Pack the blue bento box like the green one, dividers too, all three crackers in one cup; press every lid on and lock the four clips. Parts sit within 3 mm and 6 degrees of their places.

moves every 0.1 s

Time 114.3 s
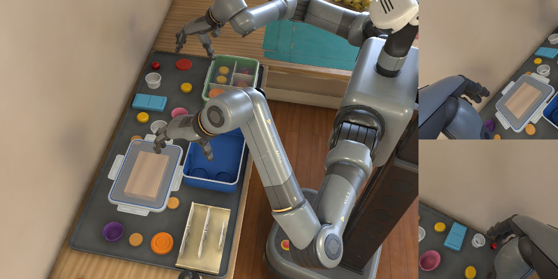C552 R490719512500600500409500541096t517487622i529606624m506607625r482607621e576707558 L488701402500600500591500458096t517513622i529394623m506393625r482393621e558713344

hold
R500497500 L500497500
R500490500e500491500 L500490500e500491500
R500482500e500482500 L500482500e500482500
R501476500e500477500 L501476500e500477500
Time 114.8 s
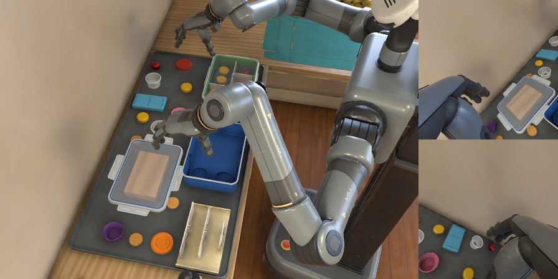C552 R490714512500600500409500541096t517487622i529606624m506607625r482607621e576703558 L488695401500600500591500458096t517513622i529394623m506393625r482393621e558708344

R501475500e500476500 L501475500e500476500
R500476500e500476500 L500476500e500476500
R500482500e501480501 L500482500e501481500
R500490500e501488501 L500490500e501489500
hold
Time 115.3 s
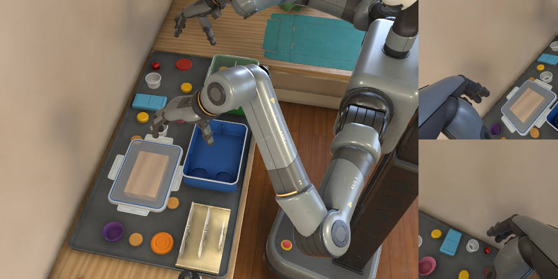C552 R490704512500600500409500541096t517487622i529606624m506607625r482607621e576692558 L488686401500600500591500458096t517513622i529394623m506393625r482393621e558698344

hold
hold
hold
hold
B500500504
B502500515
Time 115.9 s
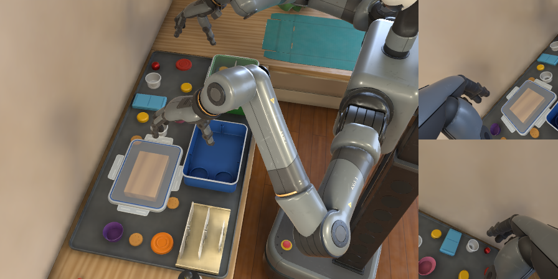C552 R490704512500600500409500541096t517487622i529606623m506607625r482607621e576692558 L488686401500600500591500458096t517513622i529394623m506393625r482393621e558698344

B503500531
R499500498 L500500498 B505500547
B506500559
R500499497 B507500568
B507501572
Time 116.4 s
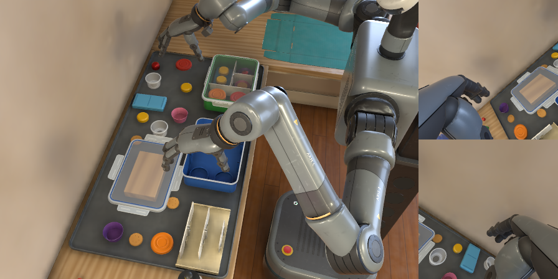C552 R479704487500600500403500525096t517487622i529606623m506607625r482607621e556692548 L497686378500600500597500475096t517513622i529394623m506393625r482393621e576698334

L501500500 B508501574
R500500500 B508501571
B507501566
B506500558
R501499501 B504500547
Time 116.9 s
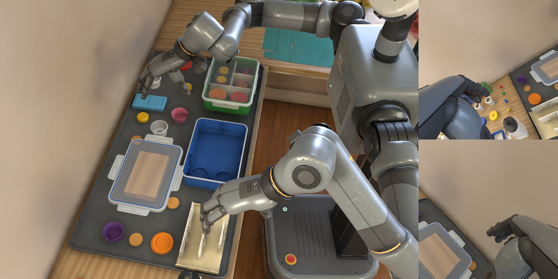C552 R471705448501600500400501499096t517487622i529606623m506607625r482607621e530692527 L516686347500600500600500500096t517513622i529394623m506393625r482393621e604698326

B503500533
R501499503 L500499502 B502500519
R500500503 L499499502
L498499502
L499499502
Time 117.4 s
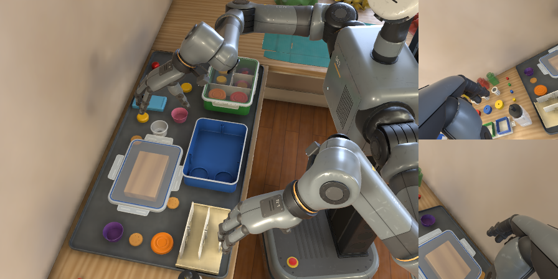C552 R471705439500600500400500492096t517487622i529606623m506607625r482607621e524692521 L523686341500600500600500507096t517513622i529394623m506393625r482393621e612698325

hold
hold
hold
hold
hold
Rm500499500
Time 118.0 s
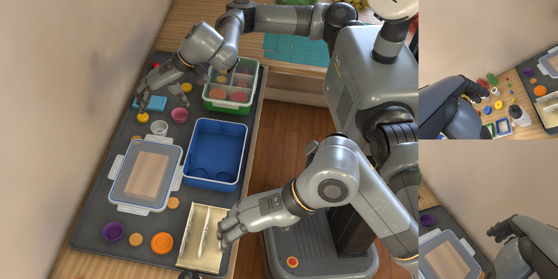C552 R471704439500600500400500492096t517487622i529606623m506607625r482607621e525692521 L522685341500600500600500507096t517513622i529394623m506393625r482393621e611698325

Rm500488501r501494501
Rm500457489r503467498
Ri500499500m500442465r505439475
Rm500457456r504446454
Rm500480466r502471452
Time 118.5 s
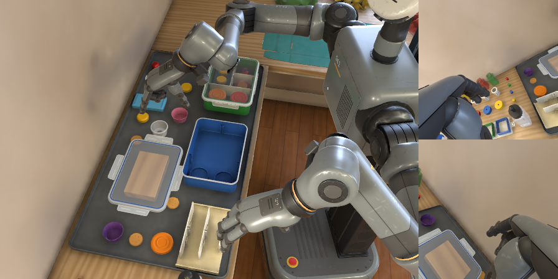C552 R471704439500600500400500492072t517487622i529605624m506547587r487543587e525692521 L522685341500600500600500507096t517513622i529394623m506393625r482393621e611698325

Rr500492474
Rm500498493
Rm500500496r500500495
R500500501
R499503506500499500500
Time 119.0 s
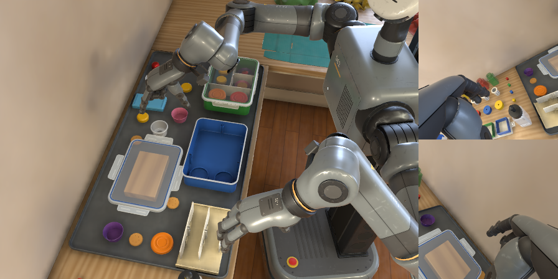C552 R471705439500600500400500492071t517487622i529605624m506544576r487540567e525692521 L523686341500600500600500507096t517513622i529394623m506393625r482393621e611698325

R496508515501498499500e503510510
R493514527501497498500e506519517
R491520539502495498500e510525525
R491524548503494499500e515527532
R492528557505494499500e520529536
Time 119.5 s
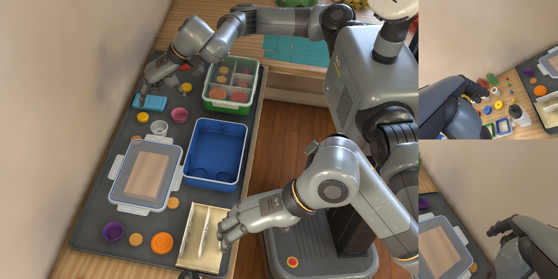C552 R467714459503600504401503484071t517487622i529605624m506544575r487540567e529702532 L522685341500600500600500507096t517513622i529394623m506393625r482393621e611698325

R495530564506493499500e526530539
R499531567508493500500e530528538
R503529568510493501500e533525536
R507527566511494501500e534520533
R510523560511494500500e533514530
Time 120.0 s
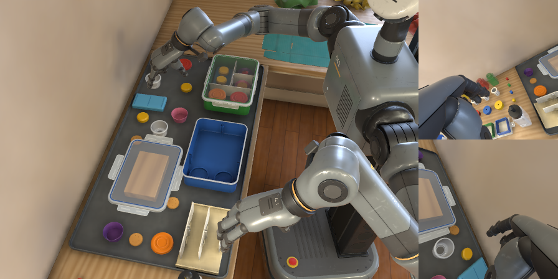C552 R468730495500598520404506472071t517487622i529605624m506544575r487540567e546716552 L522685341500600500600500507096t517513622i529394623m506393625r482393621e611698325

R511519552511494500500e530509525
R510514541510495500500e525506519
R508509529508497500500e518503513
R505505517505498500500e510501507
R502502506
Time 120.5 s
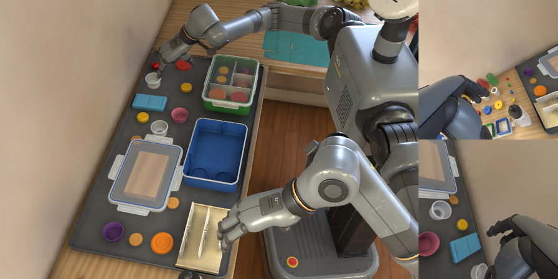C552 R472735512498594533406510466071t517487622i529605624m506544575r487540567e558720562 L523685341500600500600500507096t517513622i529394623m506393625r482393621e611698325

hold
hold
R492503503501500500500t500501500
R482508507502500500500t500502501i500499501
R470514511503499500500
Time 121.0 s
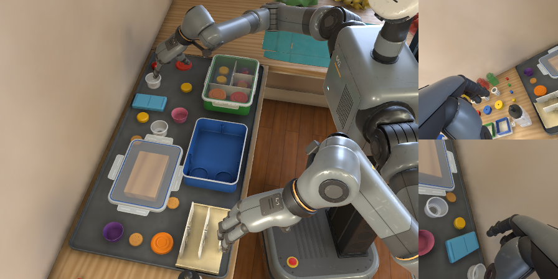C552 R467738514498594535406511466070t517488622i529605624m506544575r487540567e557719561 L523685341500600500600500507096t517513622i529394623m506393625r482393621e611698325

R460518513504499500500t500503501i500497501
R454520515505499500500
R452522517505499500500t500502501i500497501
R458524516505498501500
R466524512504498501500t500501500
